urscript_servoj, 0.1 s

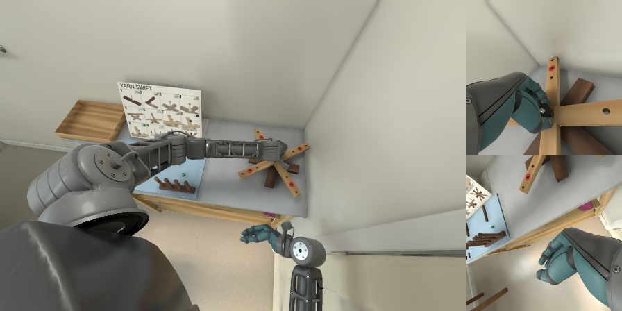R joints 14 14 -49 99 60 -88 54, 252 80 172, -87 36 -33, 46 37 -80, 10, tips 15 34 125, 21 59 125, 4 59 125, -12 60 122. L joints 21 36 -39 84 9 -60 59, 577 308 90, -1 1 -100, -93 -36 0, 24, tips 16 -29 124, 24 -66 125, 5 -68 125, -10 -40 59. Torso joints 553. Base. Head 61 62. Camera 192 56 878, 23 41 -88, 87 -49 0
servoj([0.2382, 0.2482, -0.8512, 1.7252, 1.0514, -1.5407, 0.9499]) # right
rq_move(228) # right
set_thumb([0.015, 0.034, 0.125]) # right
set_index([0.021, 0.059, 0.125]) # right
set_middle([0.004, 0.059, 0.125]) # right
set_ring([-0.012, 0.060, 0.122]) # right
servoj([0.3654, 0.6236, -0.6838, 1.4746, 0.1629, -1.0494, 1.0309]) # left
rq_move(193) # left
set_thumb([0.016, -0.029, 0.124]) # left
set_index([0.024, -0.066, 0.125]) # left
set_middle([0.005, -0.068, 0.125]) # left
set_ring([-0.010, -0.040, 0.059]) # left
set_torso([0.553])
set_base([0.000, 0.000, 0.0000])
set_head([1.0574, 1.0807])

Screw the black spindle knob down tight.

servoj([0.2386, 0.2493, -0.8506, 1.7268, 1.0522, -1.5425, 0.9503]) # right
set_thumb([0.015, 0.034, 0.124]) # right
set_index([0.021, 0.060, 0.125]) # right
set_ring([-0.013, 0.060, 0.122]) # right
servoj([0.4140, 0.7526, -0.7729, 1.4494, 0.5095, -0.7708, 0.5659]) # left
rq_move(232) # left
set_thumb([0.018, -0.054, 0.115]) # left
set_index([0.022, -0.054, 0.121]) # left
set_middle([0.005, -0.057, 0.121]) # left
set_ring([-0.010, -0.041, 0.057]) # left
set_base([0.000, 0.000, 0.0001])
set_head([1.0564, 1.0807])
